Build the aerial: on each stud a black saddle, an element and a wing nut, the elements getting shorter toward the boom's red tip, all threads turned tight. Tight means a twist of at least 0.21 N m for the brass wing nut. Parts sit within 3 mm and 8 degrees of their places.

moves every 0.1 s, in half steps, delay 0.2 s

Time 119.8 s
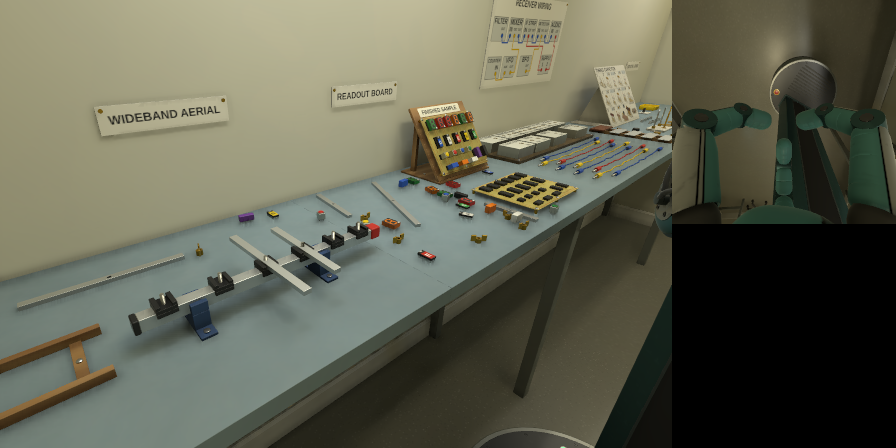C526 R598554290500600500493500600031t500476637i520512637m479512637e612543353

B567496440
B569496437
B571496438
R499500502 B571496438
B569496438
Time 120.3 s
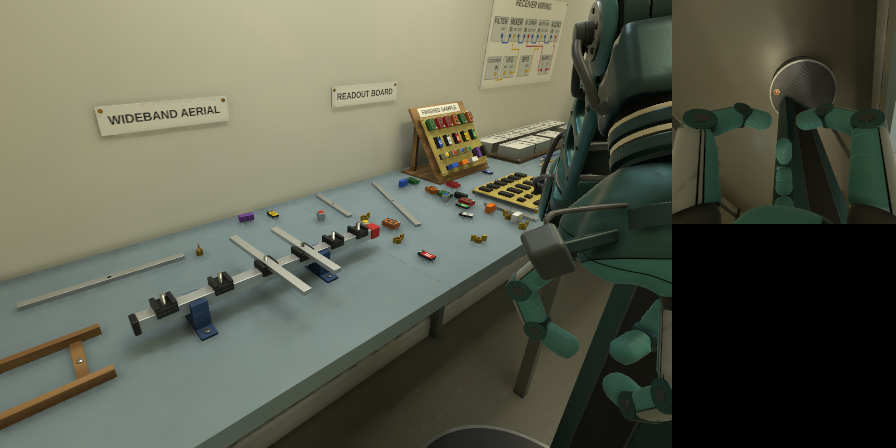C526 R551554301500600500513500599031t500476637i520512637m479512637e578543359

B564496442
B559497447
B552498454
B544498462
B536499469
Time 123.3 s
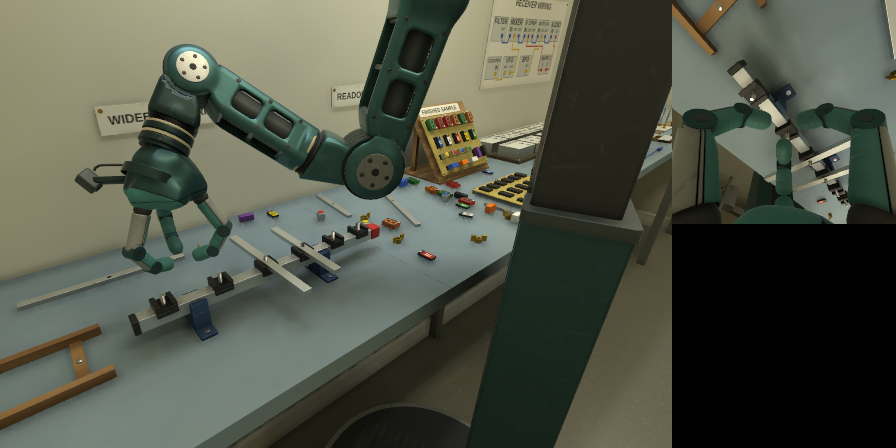C526 R446569360501600500540500592031t500476637i520512637m479512637e513540384

R409532555
R409532553499496502500
R412530552500496500500
R421528547
R434526538
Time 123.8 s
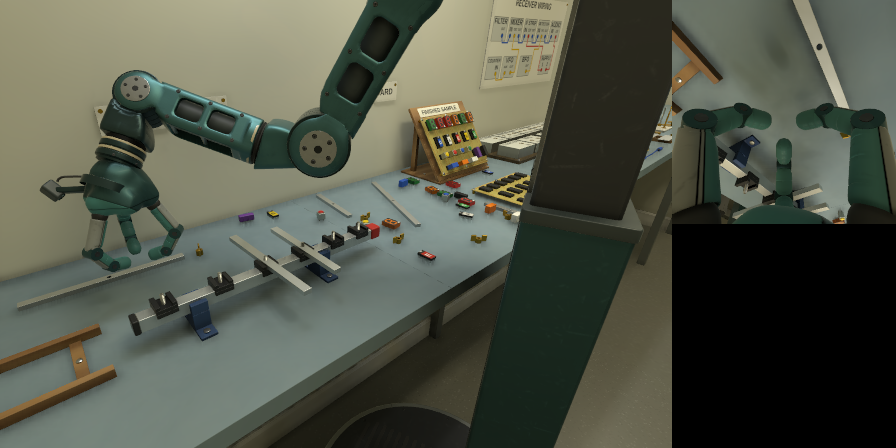C526 R422577374500600500537500593031t500476637i520512637m479512637e495533388

R454520527
R472512518501498503500
R487506509
hold
R500500500500500500500
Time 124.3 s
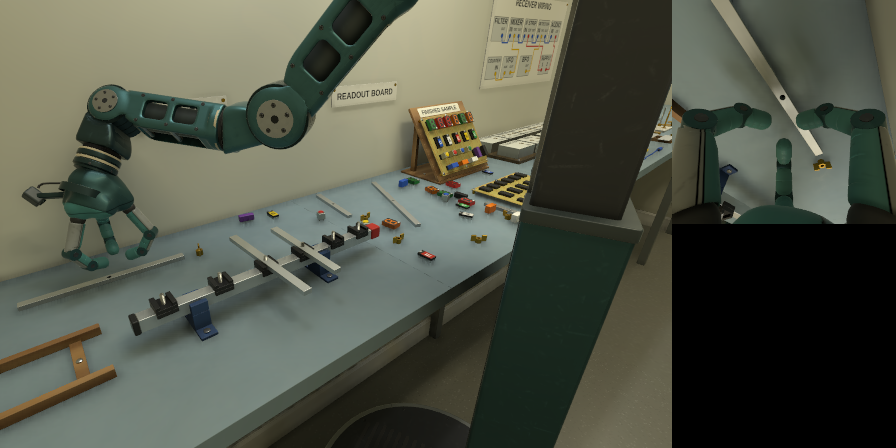C526 R408582382500600500536500593031t500476637i520512637m479512637e481524392

hold
hold
R500514500
R500530500
R500538500
R500538500
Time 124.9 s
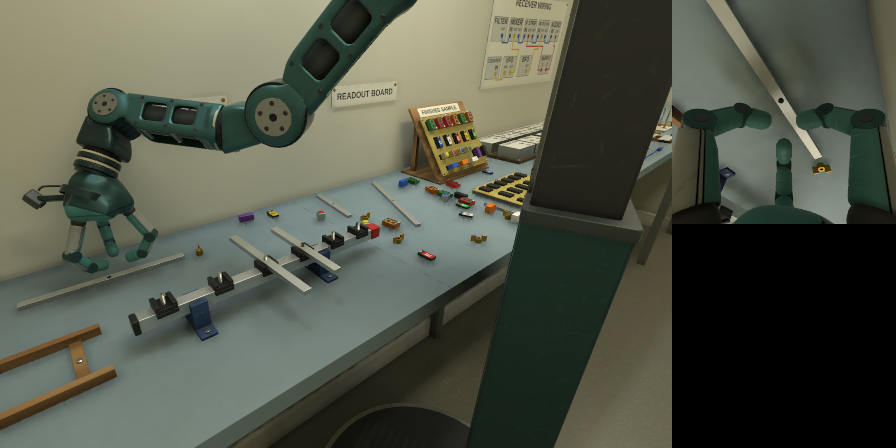C526 R408585383500600500536500593031t500476637i520512637m479512637e480523392

R500532500
R500524500
R500514500
R500506500
R500504500t500499500i501501500m499500500
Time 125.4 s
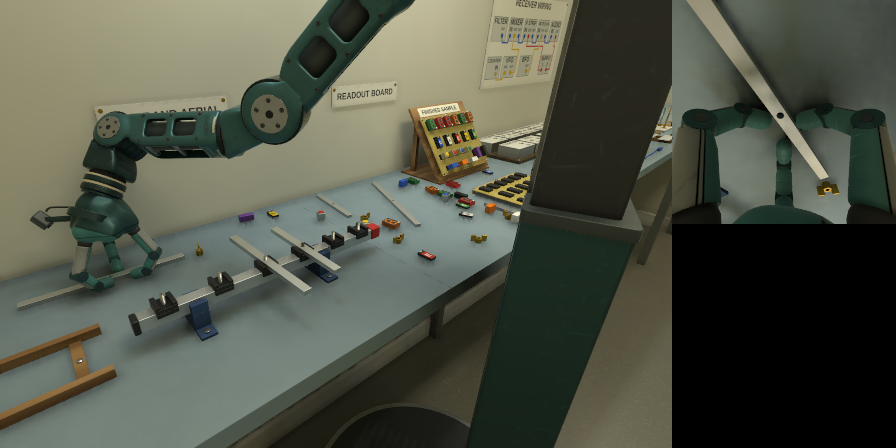C526 R408593382500600500536500593030t500476636i520512636m479512636e479522393

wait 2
Rt500502501i498499501m502499501
Rt500508501i493496501m507496501
Rt500501500i499499500m501499500
Rt500504497i494496496m506496496
Rt500507495i490494493m509495493
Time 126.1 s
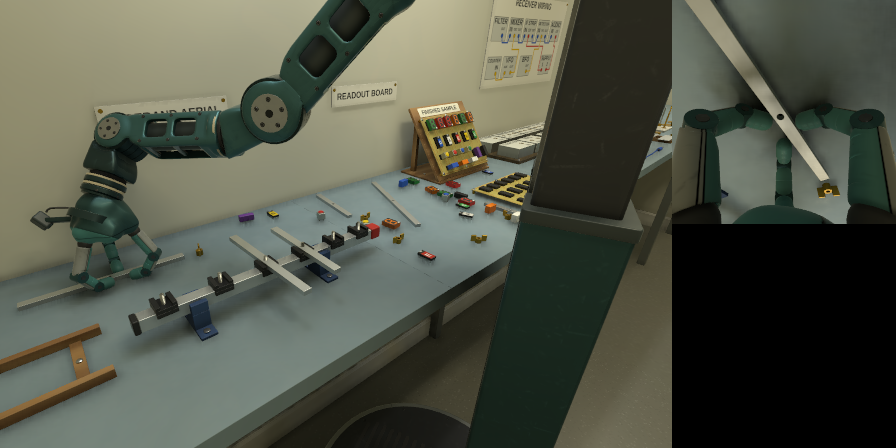C526 R408593382500600500536500593029t500477636i520511636m480511636e479522393

Rt500508496i489494493m511494493
hold
R500494500
R499488502m507496495
R499476502
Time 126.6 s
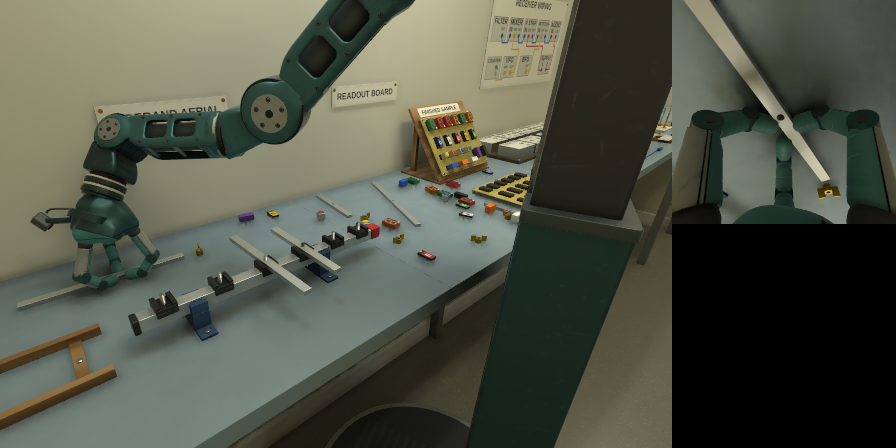C526 R408593382500600500536500593017t500485634i517510635m487508634e479522392

R500466500
R502458501m505497496
R503456499
R500470500
hold
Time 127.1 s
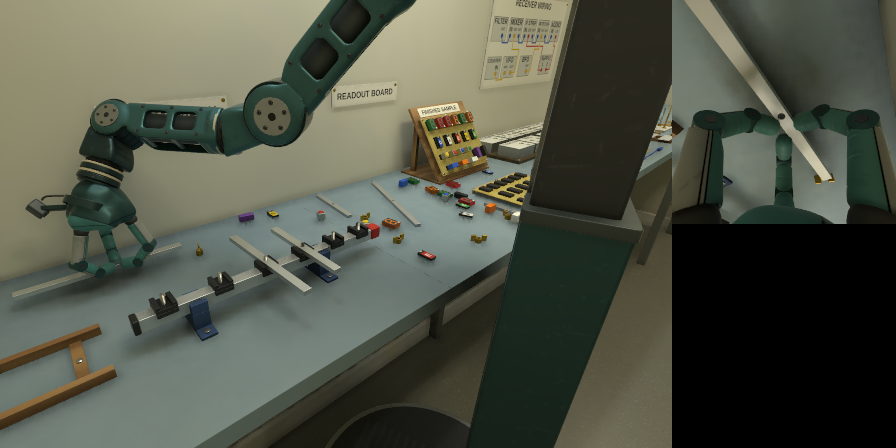C526 R408586383500600500536500593015t500486633i517510636m488507633e480523392

hold
hold
R498490495499490502500
R497482488500476504500
R494480484500460504500
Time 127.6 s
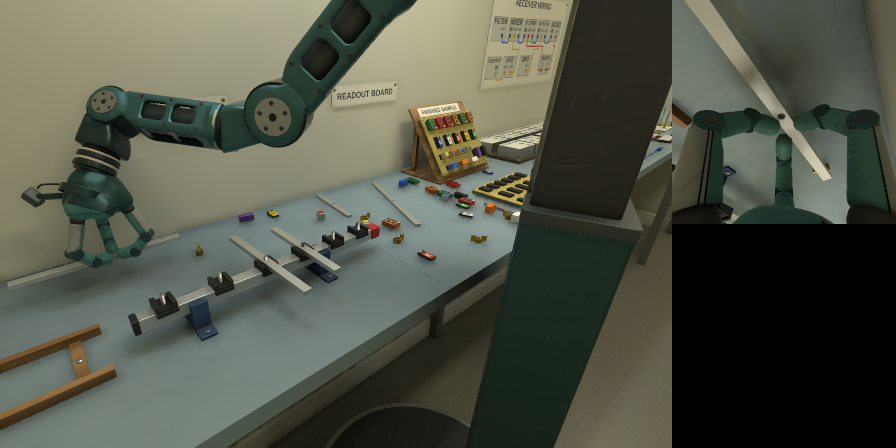C526 R408583383500600500536500593015t500486633i517510636m488507633e480523392

R492484485502450505500
R487484485502438505500
R486488483504430506500
R486488483506428507500
R486490483506428507500
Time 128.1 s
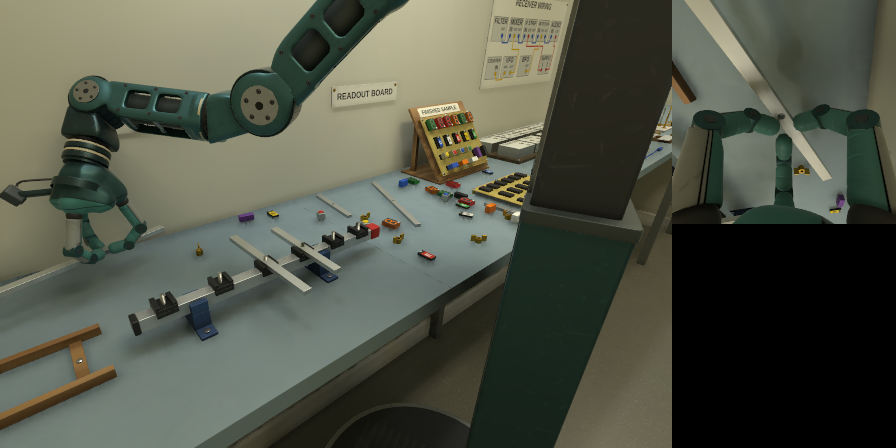C526 R406579380496600500506500600015t500486633i517510636m488507633e474518392

R485490484507428508500
R487490485508428510500
R488492483508428510500
R488492483511428510500
R489490482511428510500
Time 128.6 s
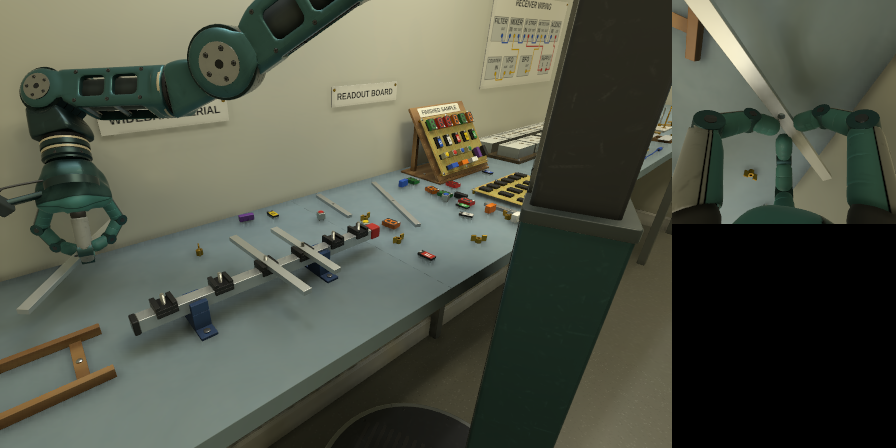C526 R402576375488599501439492579015t500486633i517510636m488507633e463505388

R491490482511428510500
R491490481511428510500
R491490481511428510500
R494490480511428510500
R496490480513428510500
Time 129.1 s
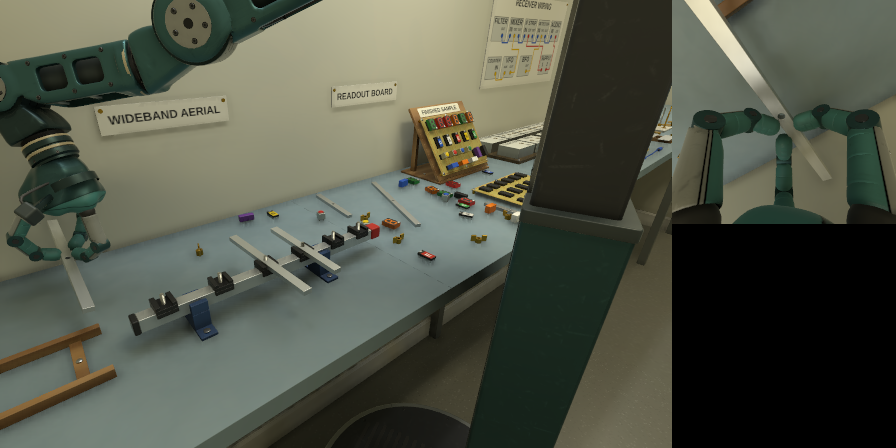C526 R399574370479598500405479525015t500486633i517510636m488507633e457494380

R501490483513428510500
R503490484514430509500
R506490487516430508500
R510492487517430506500
R518494489519430502500
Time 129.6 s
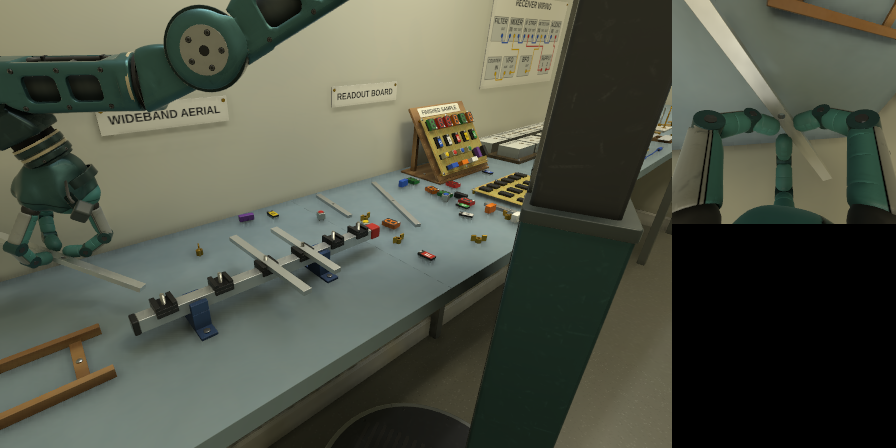C526 R398572366472596494412472461015t500486633i517510636m488507633e463503374

R524494491522430501500
R535492492523430498500
R543492493522430495500
R552494493521430492500
R559494492521430492500
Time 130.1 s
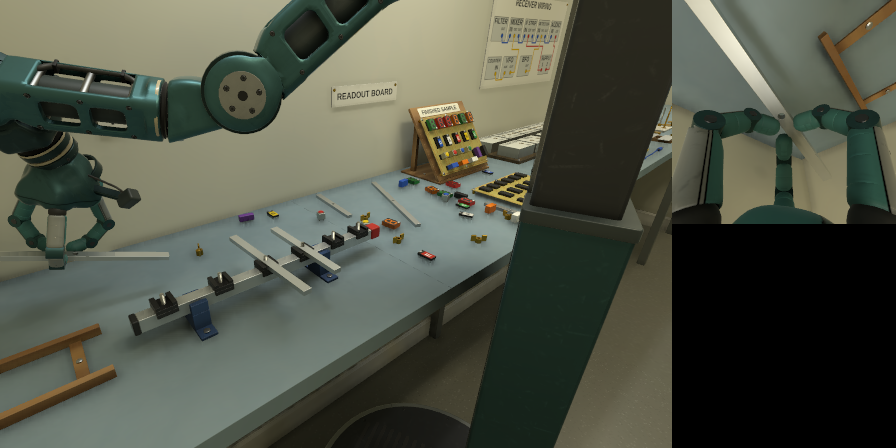C526 R402570363474596493449480416015t500486633i517510636m488507633e473514369

R564494490519430491500
R569496488518428491500
R576498489515428492500
R585500489512428492500
R591500489510428493500
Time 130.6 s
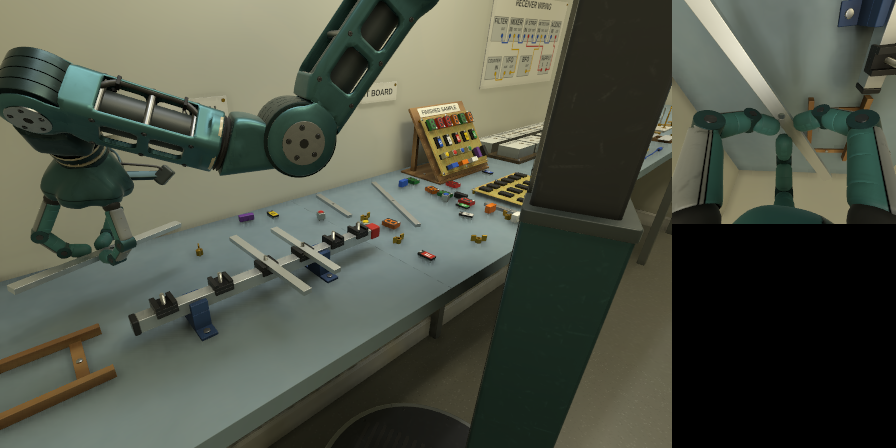C526 R419568361484599498515501401015t500486633i517510636m488507633e490528369

R597502490506428496500
R603504492504428495500
R605508496503430495500
R591512498503442495500
R573516499502454496500
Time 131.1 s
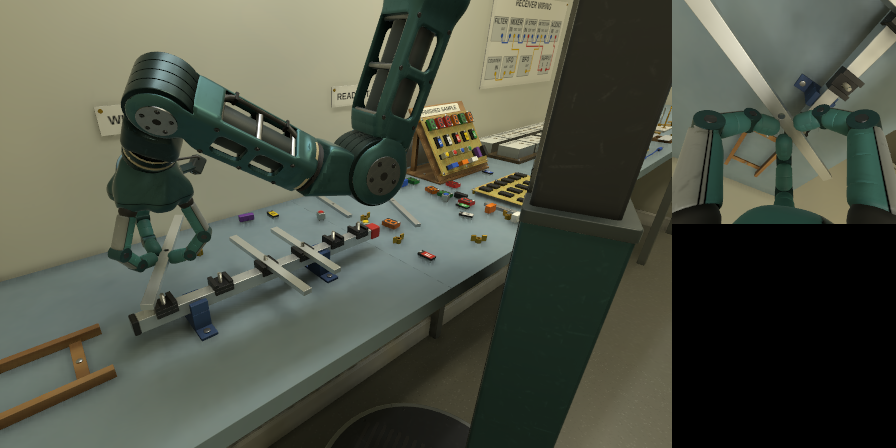C526 R440568358489599498568506427015t500486633i517510636m488507633e514540376

R548516500502470496500
R527516499499484497500
R510510498499494497500
R503504499
hold
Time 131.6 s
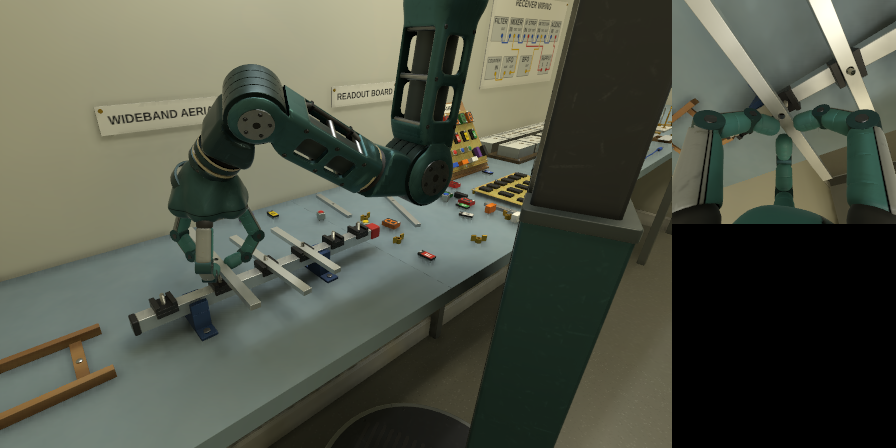C526 R460572358494600497592504462015t500486633i517510636m488507633e531543385

hold
R500504500503500497500
R499510497507500494500
R499512497506500496500
R499512497
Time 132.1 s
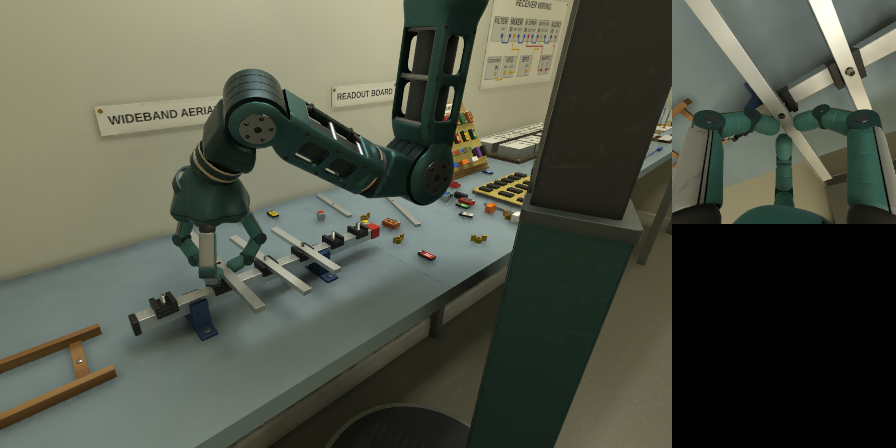C526 R461573358496600498593503463015t500486633i517510636m488507633e531543385

R500508500
R502504501
R502502501
hold
hold
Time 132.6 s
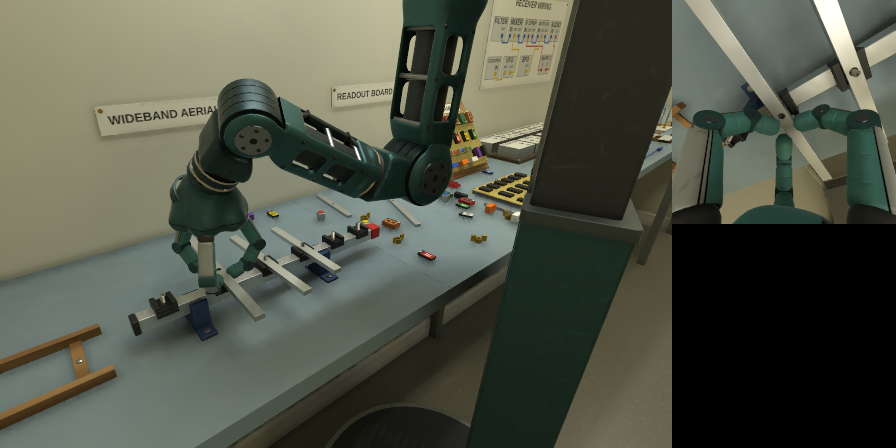C526 R461576357497600500593503463015t500486633i517510636m488507633e530543384

hold
R499502502494500493500
R499504502488500488500
R497504501489498490500
R498504499495496496500
R500502500500502500500
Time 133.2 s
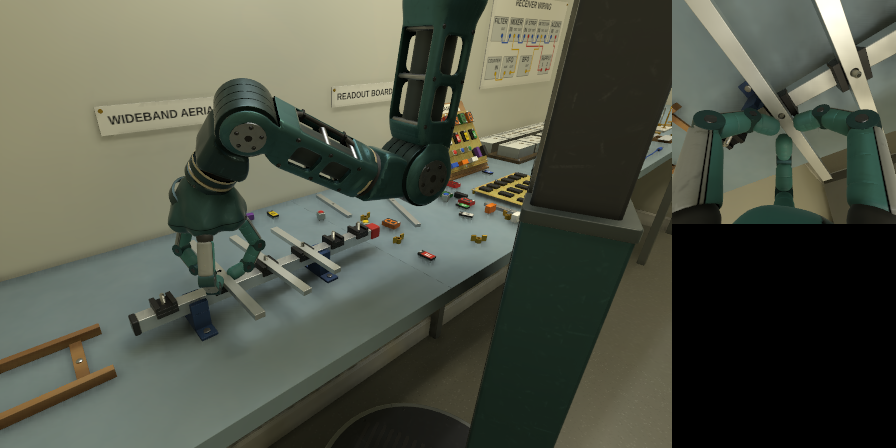C526 R461576357501600496593497463015t500486633i517510636m488507633e529543384

R501502503500506500500
hold
R500504500500498500500
Rt500499500i492495495m502499499
Rt500495502i498499498m496502502
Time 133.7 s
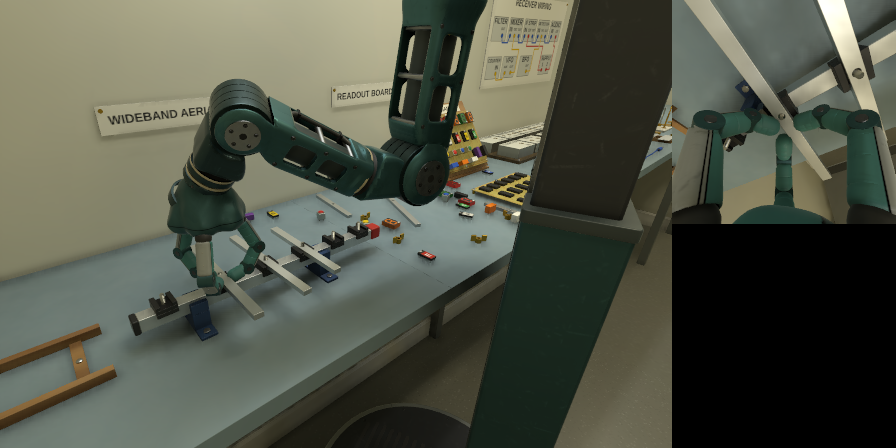C526 R461577357503600494592494462015t500486633i517510636m488507633e529543384

Rt500491503i502501500m492505503
Rt500492503i503502501m492505504
hold
Rm498501501
Rt500497502i502501501
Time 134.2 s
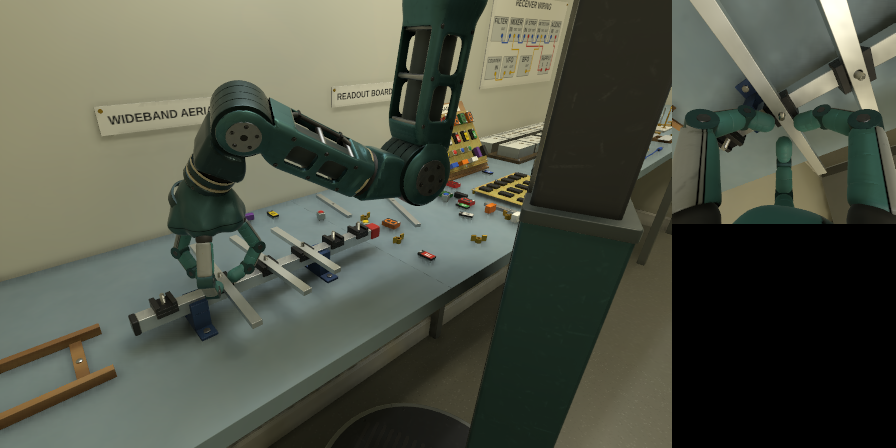C526 R461577357503600494593495463025t500479635i518511636m482510636e529543384

Ri502501501
hold
hold
hold
R500488500t500497502
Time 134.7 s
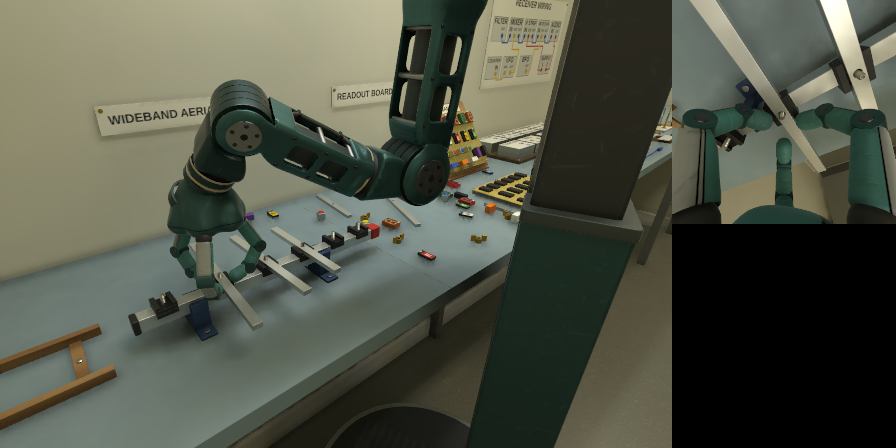C526 R461577357503600494593495463029t500477636i520512636m480512637e529543384

R500474500
R498458499502500501500t500500501
R500448500504500502500t500502499i499500500
R501432498505500503500
R500424500507500503500
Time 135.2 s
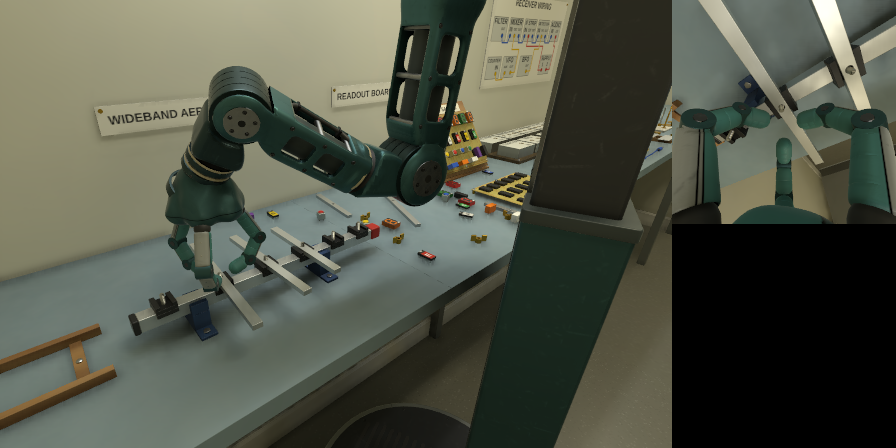C526 R461572357503600494593495463032t500475638i521512637m480512637e527542383

R500432500507500503500
R501448498505500503500
R500472500
R500490500
hold
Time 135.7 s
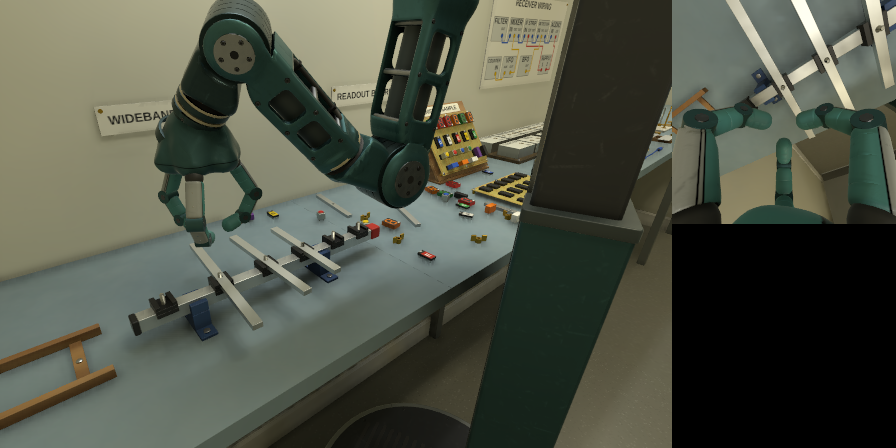C526 R461556357500600500593500463030t500476637i520512637m480512637e520541378

hold
hold
B500500493
B500500482
B500500468
R499500502 B500500456
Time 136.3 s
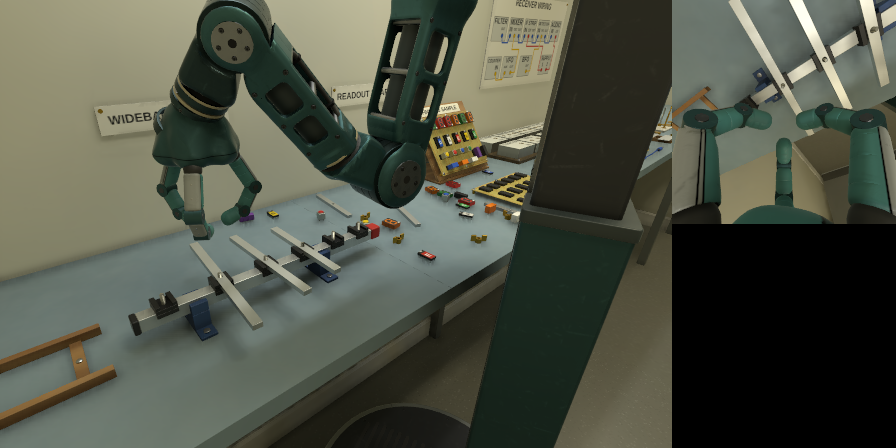C526 R461555357500600500593500462030t500476637i520512637m480512637e519541377

B500500444
R501500503 B500500435
R501500503 B500500428
B500500423
B500500421
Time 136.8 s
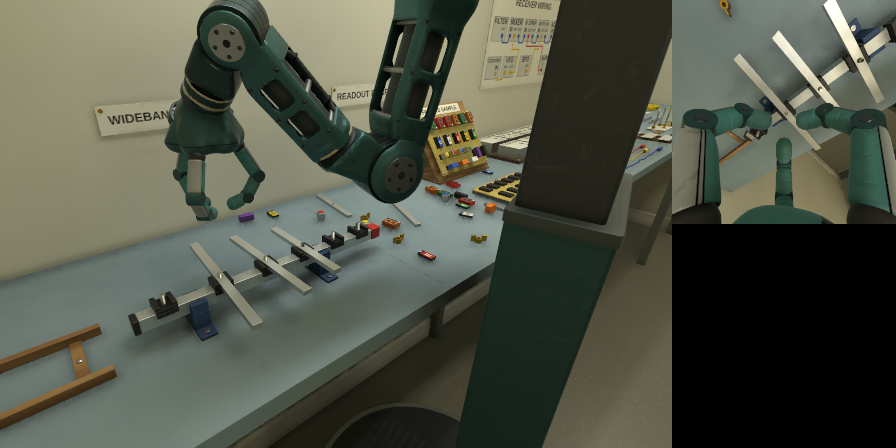C526 R459555371500600500586500450030t500476637i520512637m480512637e519541383

B500500420
B500500422
B501500427
B501500433
B500500441
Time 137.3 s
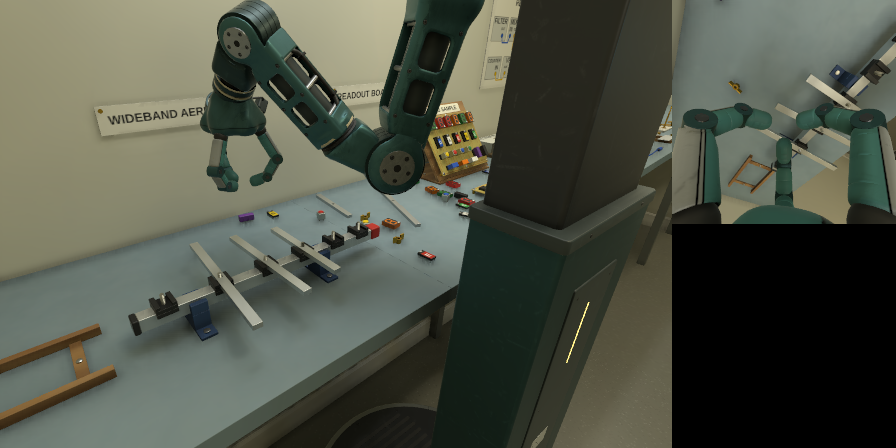C526 R461555400500600500567500426030t500476637i520512637m480512637e522541392

B500500451
B500500464
B500500477
R498500499 B500500490
B494500498
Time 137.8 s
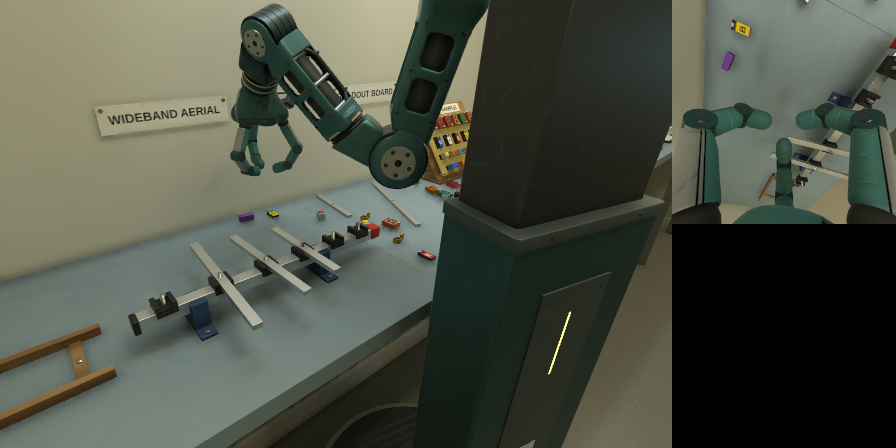C526 R467555417500600500551500414030t500476637i520512637m480512637e525541398

B481500501
B465500501
R505496489 B452500502
B443500502
B438500502
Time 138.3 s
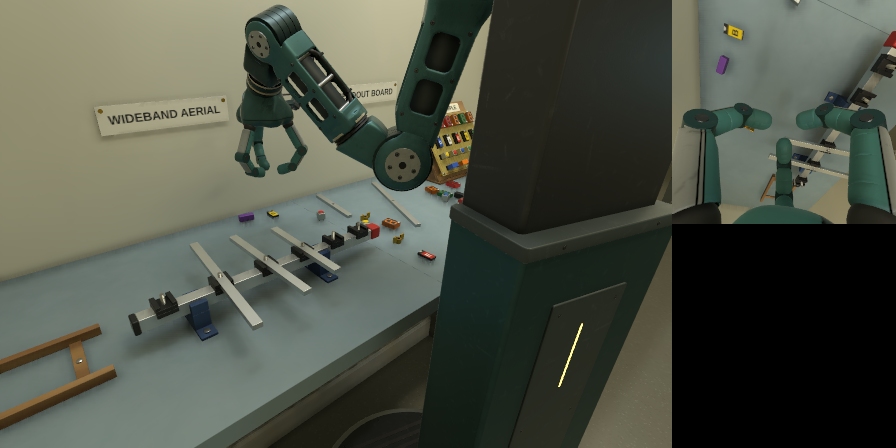C526 R470555414500600499549499413030t500476637i520512637m480512637e528541392

B438500501
B442500501
B449500500
B459500500
B474500500
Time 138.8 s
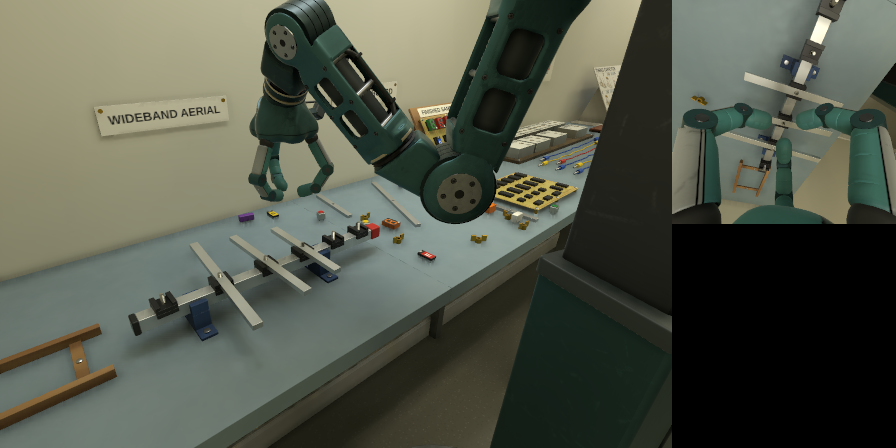C526 R483554384500600500549500413030t500476637i520512637m480512637e541541363

B489500500
hold
hold
R497502505
hold
